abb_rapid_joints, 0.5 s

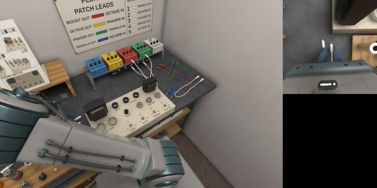R joints -69 41 -41 104 9 51 110, 468 237 54, 6 -35 -94, -99 -14 -1, 21. Torso joints 518. Base. Head -30 50. Camera -9 112 666, 56 -32 -76, -50 -87 0
MoveAbsJ [-68.6,41.3,-40.9,104.4,8.6,51.3,109.6], vmax, fine, tool0;
g_MoveTo 20.5;
Set_torso [518.0];
Set_base [0.0,0.0,0.0];
Set_head [-29.9,49.6];

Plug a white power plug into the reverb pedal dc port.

MoveAbsJ [-67.8,42.8,-39.9,104.8,9.7,49.3,109.6], vmax, fine, tool0;
Set_base [0.1,0.0,0.0];
